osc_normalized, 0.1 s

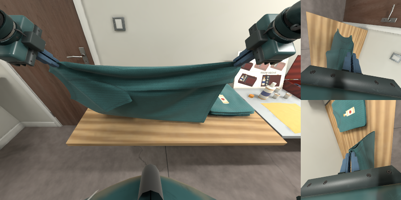R 478 -299 390, 61 0 -79, -79 0 -61, 5. L 475 328 388, 62 1 -78, 78 0 62, 3. Base. Head 0 40. Camera 114 0 525, 77 0 -64, 0 -100 0

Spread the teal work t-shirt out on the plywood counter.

[-0.039, 0.009, 0.055, -0.006, -0.036, 0.002, 0.88, -0.042, 0.006, 0.054, 0.000, -0.035, -0.001, 0.99, 0.000, 0.000, 0.000, 0.000, 0.000]
